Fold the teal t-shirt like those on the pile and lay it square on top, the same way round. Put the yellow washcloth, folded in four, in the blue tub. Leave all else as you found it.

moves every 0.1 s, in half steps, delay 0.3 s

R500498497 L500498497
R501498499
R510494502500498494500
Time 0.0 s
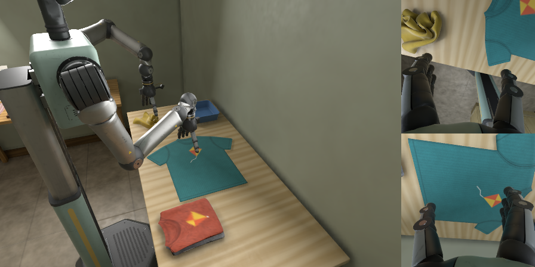C535 R484678487500600500449500586126t500425645i523574647m500574647r477574647e429650421 L425663551499600500551500414126t500576645i523426647m500426647r477426647e371562587

R521484508503492486500
R536474516505488476500
R549464526507482469500
R558452533509478462500
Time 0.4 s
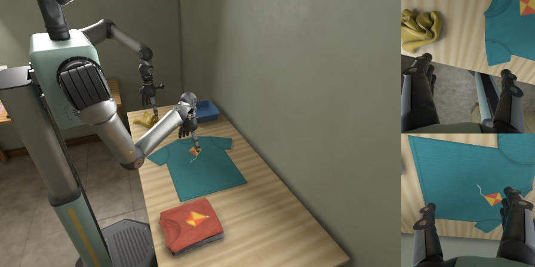C535 R487676488505600501447502585126t500425645i523574647m500574647r477574647e431650421 L425663551499600499551500414126t500576645i523426647m500426647r477426647e371562587

R562442543509472456500
R562434549509466451500
R555428553509460448500
R545428554508454449500
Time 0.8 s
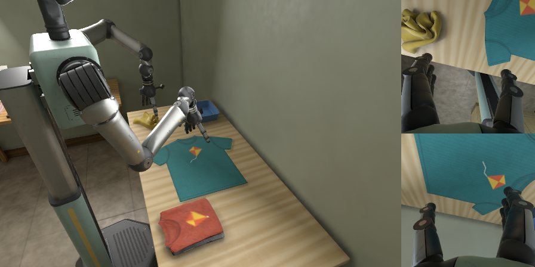C535 R499667496531595509436514575126t500425645i523574647m500574647r477574647e444647417 L425663551499600499551500414126t500576645i523426647m500426647r477426647e371562587

R533434551505448449500
R521446543500444453500
R510464529495442459500e589438455
R502484509487440466500e588426451
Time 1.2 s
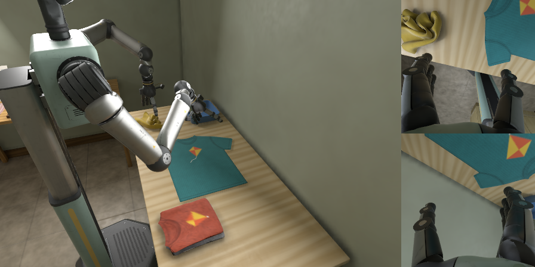C535 R510652509558576528424539552126t500425645i523574647m500574647r477574647e464639409 L425663551499600499551500414126t500576645i523426647m500426647r477426647e370562587

R499510482478442474500e582416441
R500532453471446483500e572412433
R507550420465452492500e562408429
R513562387459460500500e551406426
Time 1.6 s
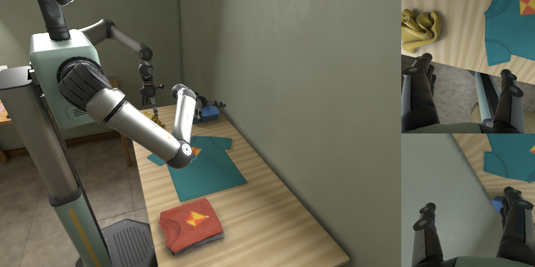C535 R512648512561564547423563514126t500425645i523574647m500574647r477574647e483623398 L425663551499600499551500414126t500576645i523426647m500426647r477426647e370562587

R517566356454470507500e538404424
R519562332453482514500e526408425
R517554315453490519500e511414430
R510542305452498522500e503420432
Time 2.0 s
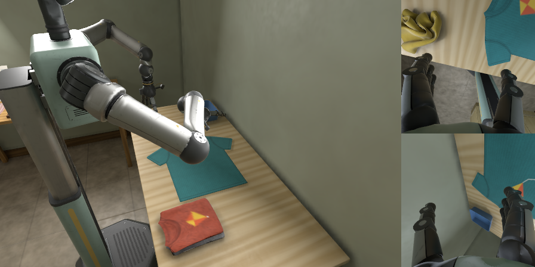C535 R514661489549576543427563472126t500425645i523574647m500574647r477574647e494603381 L425663551499600499551500414126t500576645i523426647m500426647r477426647e370562587

R500528306455506525500e495430436
R490518310459512527500e488438440
R480508325464516525500e484450444
R472502343468518524500e482458451
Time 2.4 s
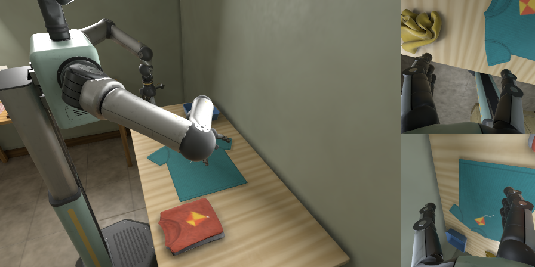C535 R516671448535592516420538453126t500425645i523574647m500574647r477574647e494586364 L425663550499600500551500414126t500576645i523426647m500426647r477426647e370562587

R467496367472518523500e483468461
R466494390478516520500e483476467
R469494414482514516500e487484477
R475494441488510511500e492488488
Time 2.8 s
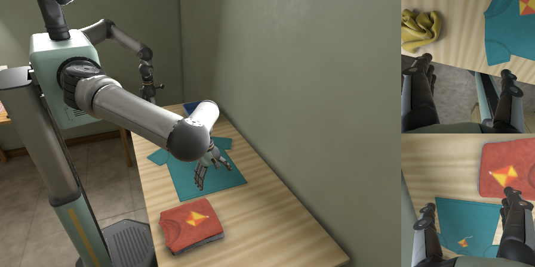C535 R511672413518598491410513458126t500425645i523574647m500574647r477574647e489576352 L425663550499600500551500414126t500576645i523426647m500426647r477426647e370562587

R483494464493506507500 L497498500
R492496486
hold
R497498500499500501500
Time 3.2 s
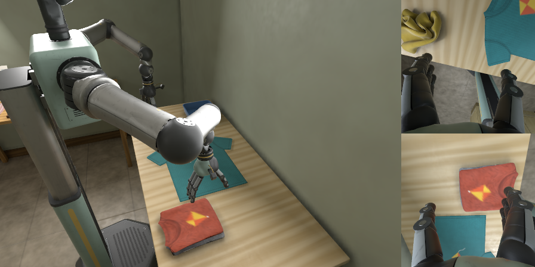C535 R505671399508598481407501464126t500425645i523574647m500574647r477574647e486573347 L425663550499600500551500414126t500576645i523426647m500426647r477426647e370562587

hold
hold
B496500493
B489500477
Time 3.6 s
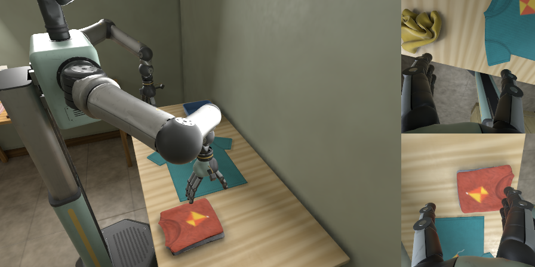C535 R505671399507598480406500465126t500425645i523574647m500574647r477574647e486573348 L425663550499600500551500414126t500576645i523426647m500426647r477426647e370562587

B480501460
B475501450
R493498493 B474501450
B479501460
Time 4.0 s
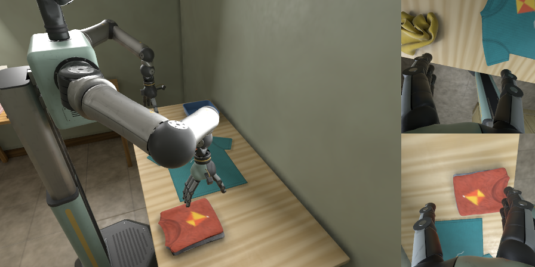C535 R499671389506598479404499471126t500425645i523574647m500574647r477574647e476573338 L429664545499600499545500411126t500576645i523426647m500426647r477426647e376562585

B488500477
hold
hold
hold
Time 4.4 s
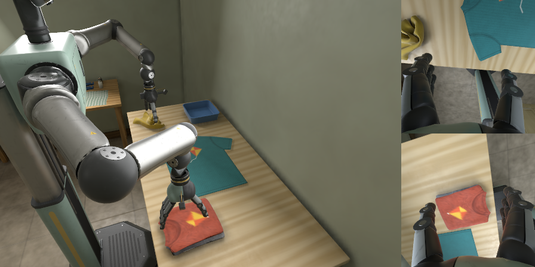C535 R482671368504598480402500482126t500425645i523574647m500574647r477574647e455573323 L431662532499600500535500406126t500576645i523426647m500426647r477426647e385562579

hold
hold
hold
hold
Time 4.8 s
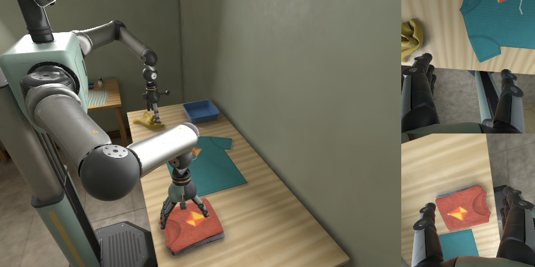C535 R485671371503598479402499482126t500425645i523574647m500574647r477574647e456573323 L433664534499600500535500406126t500576645i523426647m500426647r477426647e385562580

hold
hold
R500498503
R500498511t500502500i500499500m500499500r500499500 L496504496500494500500t500498501i500501501m500501501r500501501
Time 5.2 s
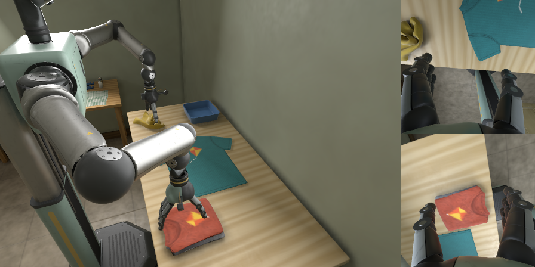C535 R483671369504598479402500482126t500425645i523574647m500574647r477574647e456573323 L432663533499600500535500406126t500576645i523426647m500426647r477426647e385562580

R502498526503498500500t500507502i500496501m500496501r500496501e522492521 L493510493500488500500t500492503i500504502m500504502r500504502
R507500543504496502500t500502500i500497500m500497500r500497500e535484535 L496518490500480500500t500497500i500503500m500503500r500503500
R509502554504496502500t500504500i500496500m500496500r500496500e542478543 L498524489500474500500t500497501i500502500m500502500r500502500
R510506558506496500500t500502499i500497499m500497499r500497499e542480548 L499528487500472500500t500488504i500506502m500506502r500506502
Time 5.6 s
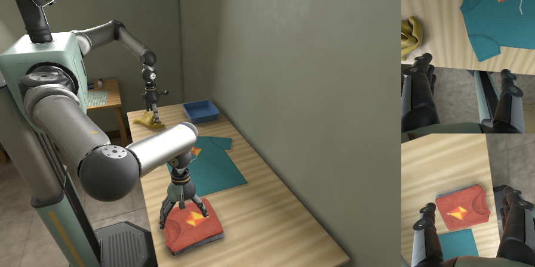C535 R484671372503598480402500481126t500427646i523572647m500572647r477572647e458573325 L432664532499600500539500408126t500574646i523427647m500427647r477427647e386562579

R512506557506496500500t500503499i500496499m500496499r500496499e539480548 L496528487499472499500t500500499i500500499m500500499r500500499
R509506554506496500500t500503499i500496499m500496499r500496499e534488545 L496526487500472497500t500500498i500502499m500502499r500502499
R506508554506496500500t500504500i500495500m500495500r500495500e531496545 L495524486501472499500t500502497i500502498m500502498r500502498
R505512553506496503500t500503500i500495500m500495500r500494500e527506541 L496524484500472500500t500497498i500506499m500506499r500506499
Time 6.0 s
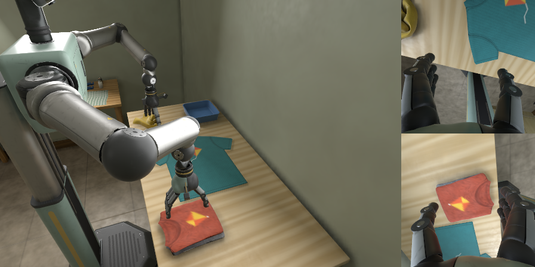C535 R487673384503599483402500478118t500431645i523567647m500567647r477567647e466568334 L432670530499600499557500418116t500566648i523432648m500432648r477432648e388566578

R505514550506496503500t500504500i500494500m500494500r500494500e524512541 L496526484500472500500i500504500m500504500r500504500
R504516548506496500500t500507500i500495500m500495500r500495500e521510538 L498526486500472500500t500494500i500504500m500504500r500504500
R504516548506496500500t500509499i500494500m500494500r500494500 L498526486500472500500t500497500i500504500m500504500r500504500
R502516547506496500500t500509499i500494500m500494500r500494500 L496526487499472499500t500494500i500504500m500504500r500504500
